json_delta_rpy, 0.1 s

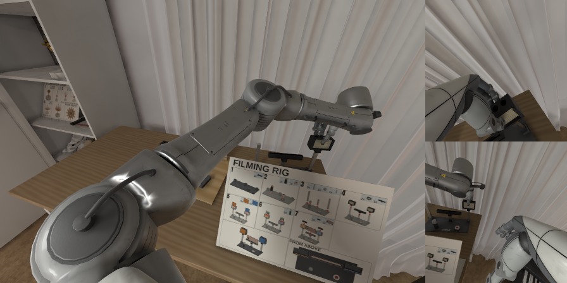R 649 -147 320, -10 28 -95, 98 21 -4, 104, tips 9 -10 133, 25 112 135, 7 113 135, -11 113 131. L 882 174 207, 0 0 -100, -79 -62 -1, 29, tips 15 -27 134, 25 -72 135, 6 -72 135, -12 -47 60. Base. Head 46 33. Camera 124 68 586, 58 61 -55, 72 -69 0

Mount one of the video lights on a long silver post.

{"left": {"position": {"x": 0.4, "y": 0.2, "z": 1.7}, "grip": 0.29, "thumb": {"thumb_x": 0.0, "thumb_y": 1.1, "thumb_z": 0.0}, "middle": {"middle_x": 0.0, "middle_y": -1.1, "middle_z": 0.1}}}
